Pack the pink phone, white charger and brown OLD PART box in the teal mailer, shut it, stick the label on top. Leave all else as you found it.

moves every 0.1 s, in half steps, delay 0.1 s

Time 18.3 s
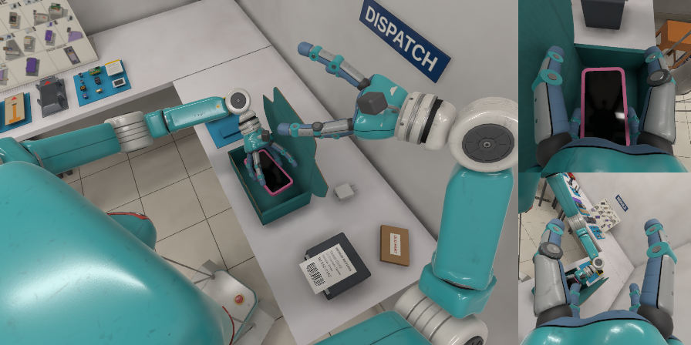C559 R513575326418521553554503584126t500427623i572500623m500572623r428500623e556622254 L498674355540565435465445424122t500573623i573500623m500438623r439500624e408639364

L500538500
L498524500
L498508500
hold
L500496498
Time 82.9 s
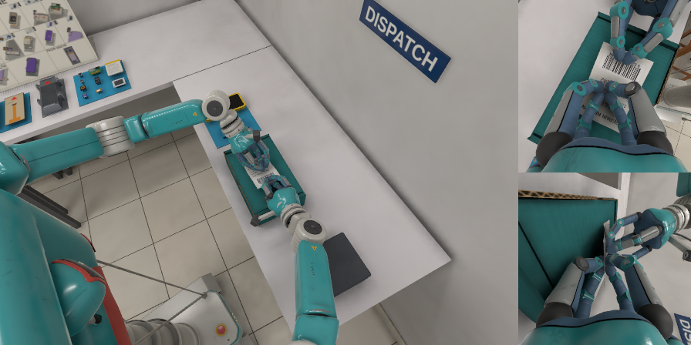C559 R496672346460531586555433549000t500494623i507500622m500507622r494500624e506625236 L491676361551575458496453412008t500511624i511500623m500490623r491500622e393643365

R495494503t500499500i501500500m500501500r499500500 Lr495500503
R495492505t500498500i502500500m500502500r498500500 Lm500497501
R497492503t500496500i503500500m500503500r497500500 Lm500497502r494500503
R498492502t500495500i504500499m500503499r496500500
R498492498t500489501i509500500m500509500r488500500 L498502498
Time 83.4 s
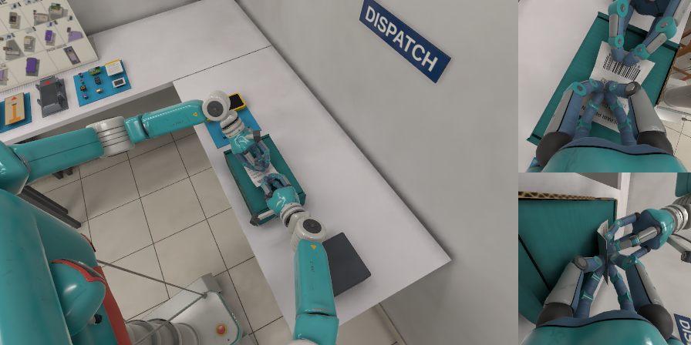C559 R496672347460531586556433549004t500493623i510500623m500510623r492500624e507624236 L491676360551575458495453412008t500511624i511500623m500490623r491500623e393643365

R501492496t500488501m500510500r487500499 Lm500496502r493500503
R503492495t500487502i504500501m500506501r487500500
R506494493500500498500t500486503m500501501r487500502 L498504500
R504496493t500488503 Lr493500503
R498498491r500500501
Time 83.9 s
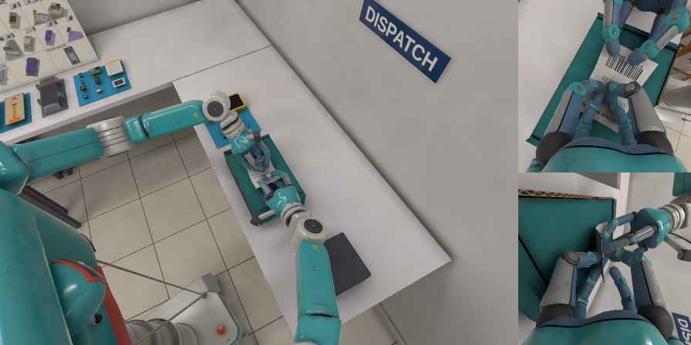C559 R497671346461531587555433549023t500482622i517500623m500518623r481500622e507623235 L491676360551575458495453412008t500511624i511500623m500490623r490500623e393643365

R498498491t500497500i498500499m500498499r501500500 Lr493500503
R498498489t500507498i490500496m500491496r509500497 Lm500496501
R499498487t500514495i484500492m500484492r515500493
R503498486t500515493i483500490m500483490r517500491
R507498485t500513494i488500493m500488493r513500493 Lm500495502
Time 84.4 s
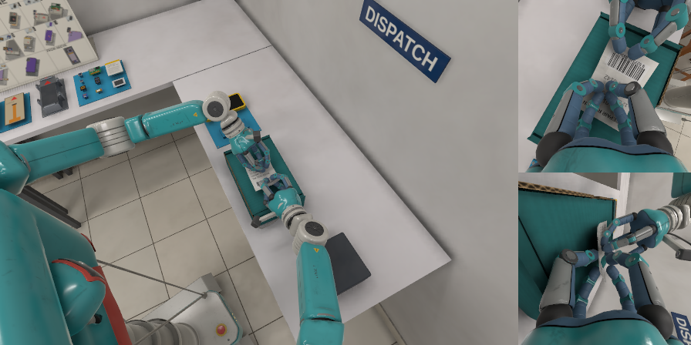C559 R497671345460531586555433549015t500482622i509500620m500510620r485500621e509623233 L491676360552574457495453412008t500511624i511500623m500490623r490500623e393643365

Rt500511495i492500496m500492496r511500494 Lr493500503
Rt500509496i494500497m500493497r510500495
Rt500507497i495500498m500494498r508500497
Rt500505498i496500499m500496499r506500498 Lr493500503
Rt500502499i500500501m500499500r501500500
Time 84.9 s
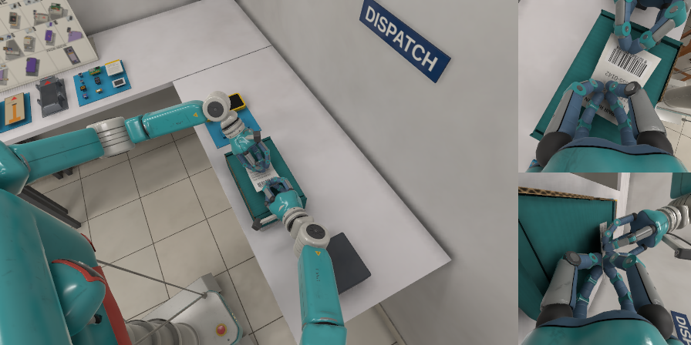C559 R497671343460531586555433550007t500487621i506500619m500507619r488500620e509623232 L491676360552574457495453412008t500511624i511500623m500490623r489500623e393643365

R503498495t500501500i501500501m500501501r499500501 Lm500495503
R504498493t500499501i501500501m500501501r498500501
R504498493t500498501i502500501m500502501r497500501
R506498493t500499501i502500501 L498506502
R506498491t500499501m500502501r498500501 Lm500494502r493500502
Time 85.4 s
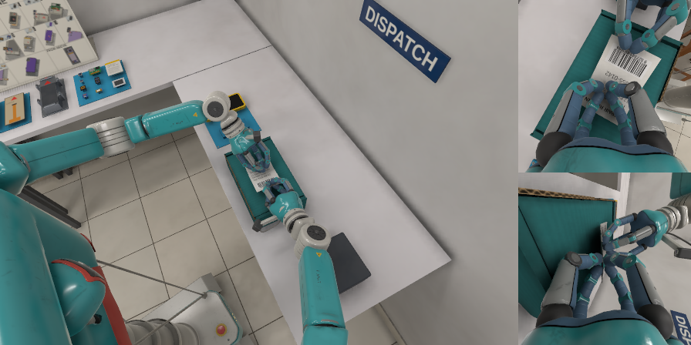C559 R497671343460531586555433550009t500487622i508500621m500509621r487500621e510623231 L491676360552574457495453412008t500511624i511500623m500490623r489500624e393643365

R506498491i502500501r498500501
Ri501500501m500501501
hold
hold
hold
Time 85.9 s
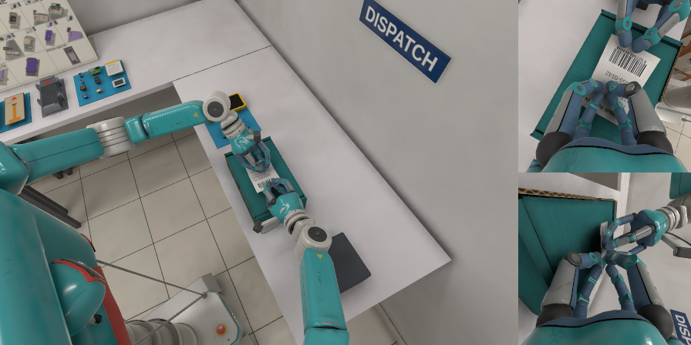C559 R498671342460531586555433550013t500485623i510500622m500511622r485500622e510623231 L491676360552574457495453412008t500511624i511500623m500490623r489500623e393643365

R503498495r499500500
R504498493 L496506501m500493502
R504498491t500500499i505500500m500504500 Lr494500503
Rt500498500i507500501m500505501r499500501
R501498496m500505501 Lm500493503
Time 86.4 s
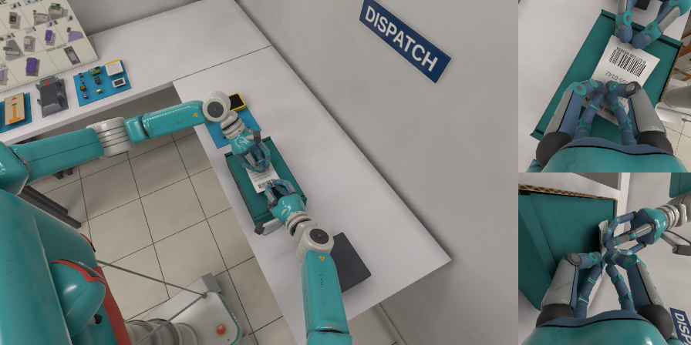C559 R499670341460531586555433549013t500485623i511500622m500512622r484500623e511623229 L491676360552574458495453412008t500511624i511500623m500490623r489500623e393643365

hold
hold
hold
L500498500500500500500
hold
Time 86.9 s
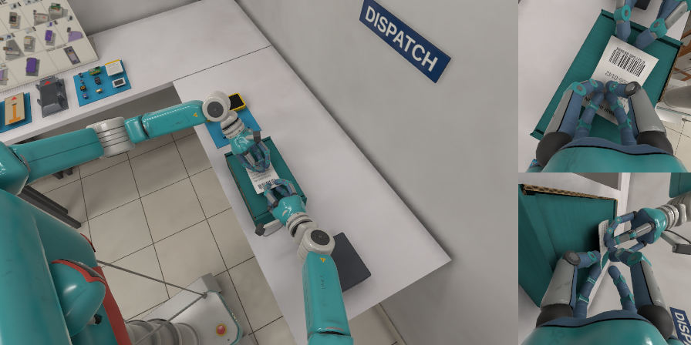C559 R499671340460531586555433550020t500483623i517500623m500517623r483500624e511623229 L491676360552574458495453412009t500511624i511500623m500489623r489500623e393643365

Lm500494503
hold
Lr496500501
L498502500m500496502
R498498498 L496508501r497500501
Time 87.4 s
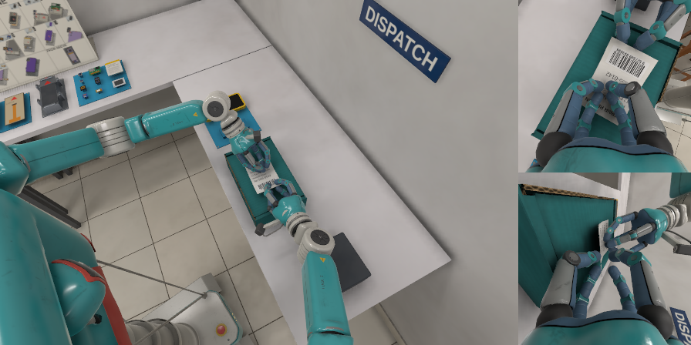C559 R499671340460531586555433550020t500483623i517500623m500517623r483500624e511623229 L491676360552574458495453412010t500511624i511500623m500488624r487500624e393643365

L496514501r498500501
L496514501500500502500m500496502r498500501
Lm500496502r498500501
Lr497500501
Lm500495502
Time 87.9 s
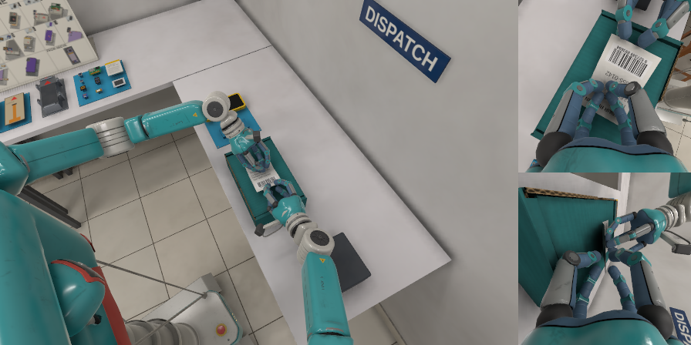C559 R499671340460531586555433550020t500483623i517500623m500517623r483500624e511623229 L491676360552574457495453412008t500511624i511500623m500490623r489500623e393643365

hold
Lm500494502
hold
Rt500498500i502500500m500502500r498500500
R505494485t500490500i510500500m500510500r490500500 Lm500493503
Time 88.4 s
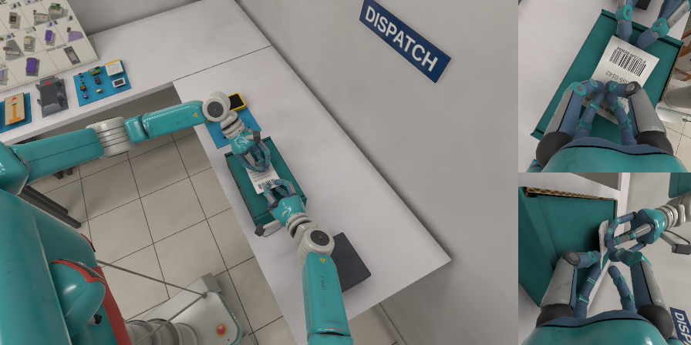C559 R499671340460531586555433550020t500483623i517500623m500517623r483500624e511623229 L491676360552574457495453412008t500511624i511500623m500490623r490500623e393643365

R514486464t500482500i518500500m500518500r482500500
R523474441t500480500i520500500m500521500r479500500 L500510490
R524460427i515500500 L507510477
R519450422 L511508466m500492503
R515444421 L514508462r495500503
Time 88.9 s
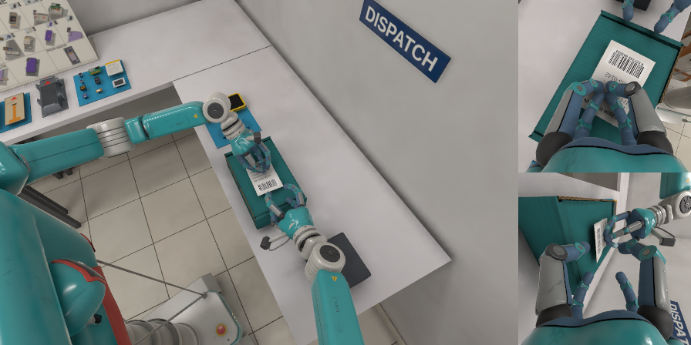C559 R503666329460531586555433549061t500463623i536500623m500536623r464500624e518618217 L492677359552574458495453412007t500511624i511500623m500491622r490500622e394644365

R510450435m500501500 L514508462r494500503
R507458450 L514510464
R504476470 L514510464m500491504
R503490488 L514508464r494500503
L508508473r494500503
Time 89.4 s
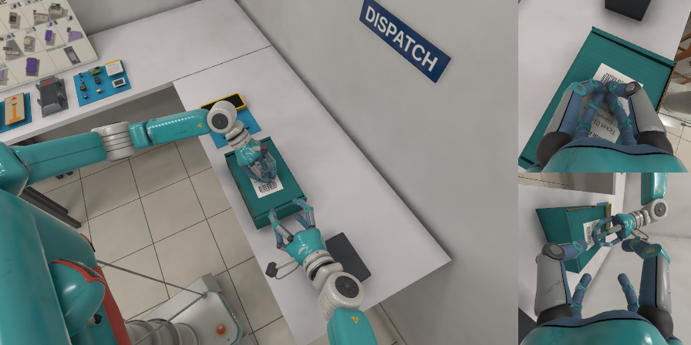C559 R506655313461531586555432549066t500460623i539500623m500540623r460500624e523608201 L495677351552574458495453412008t500511624i511500623m500490622r490500623e397644362

L503510486m500491504r494500503
hold
L499510494
Lm500491504
Lr494500502
R500498500
R502498500
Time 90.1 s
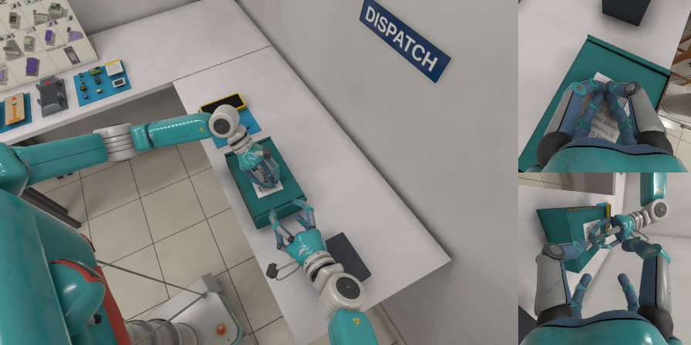C559 R506654313460531586555433550066t500460623i539500623m500540623r460500624e523608201 L497676347552574458495453412008t500511624i511500623m500489623r489500623e398645361

Lr494500502
hold
hold
Rt500494500i506500500m500506500r494500500 L496488499t500505500i506500500m500484504r487500502
Rt500486500i514500500m500514500r486500500 L492468507t500514499i514500500m500474502r477500501
R498498500t500479500i522500500m500522500r479500500 L482452529t500521500i522500501m500465499r475500499
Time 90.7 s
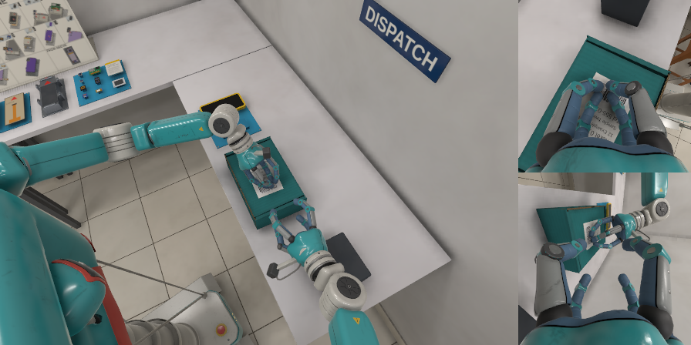C559 R506655313460531586555433550072t500457623i542500623m500542623r457500624e523608201 L497675347551575458495453412019t500514623i513500623m500482625r482500624e398644362

Rt500474500i526500500m500526500r474500500 L470448547t500525500i526500500m500476497r478500498
Rt500480500i521500499m500521499r479500499 L460448561t500526500i528500500m500481498r478500499e474482527
Rm500512499 L456452572t500527500i529500500m500482499r477500500
L451454577t500527500i529500500m500478500r474500500
L450454579t500523500i526500499m500478499r476500499
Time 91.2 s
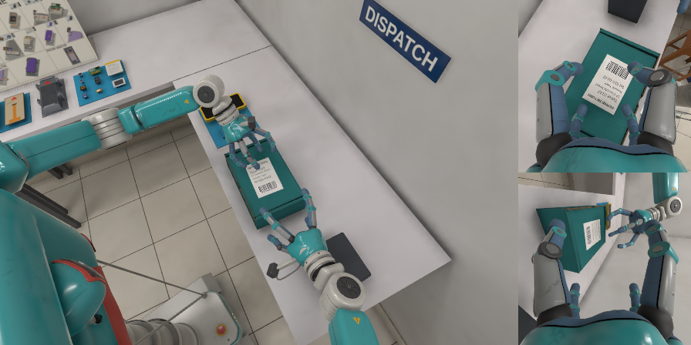C559 R506655313460531586555433550126t500427623i572500623m500572623r428500623e523608201 L487662362552574457495453412094t500553624i552500624m500446624r447500624e392639369

L451454575m500485499r484500499
L454456572t500507499
L463464559
L472474543
L485484521
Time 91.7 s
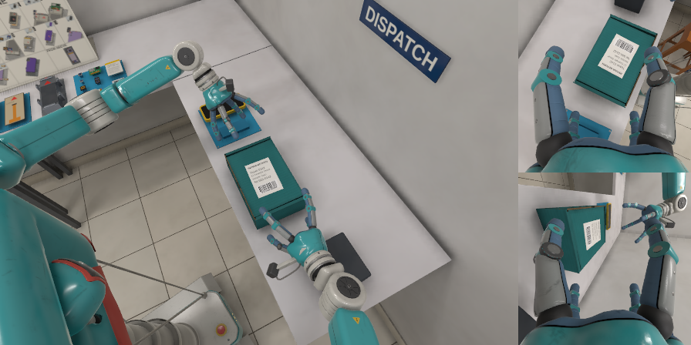C559 R506655313460531586555433550126t500427623i573500623m500573623r427500623e523608201 L476652381552574457495453412126t500572623i573500623m500427623r427500623e384631376

hold
hold
hold
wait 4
R496496499
hold
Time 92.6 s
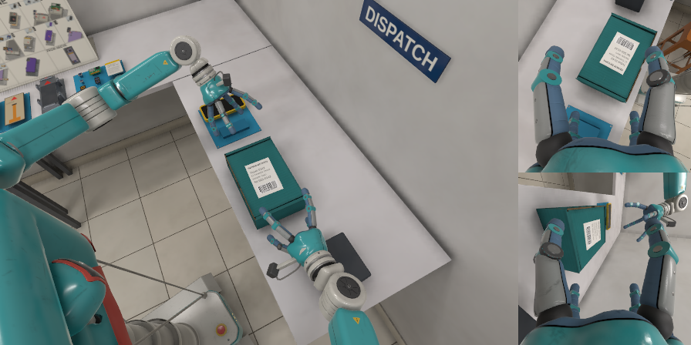C559 R506655313460531586555433550126t500427623i573500623m500573623r427500623e523608201 L475651383552574457495453412126t500573623i573500623m500427623r427500623e383630377

hold
hold
hold
hold
hold
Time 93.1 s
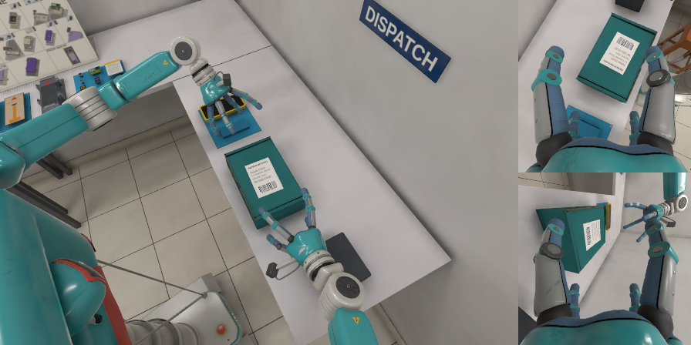C559 R506654313460531586555433550126t500427623i573500623m500573623r427500623e523608201 L475651383552574457495453412126t500573623i573500623m500427623r427500623e383630377

hold
hold
hold
hold
hold
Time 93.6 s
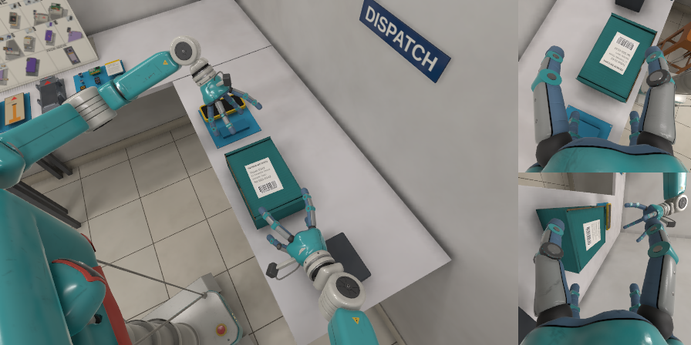C559 R506654313460531586555433550126t500427623i573500623m500573623r427500623e523608201 L475651383552574457495453412126t500573623i573500623m500427623r427500623e383630377

done
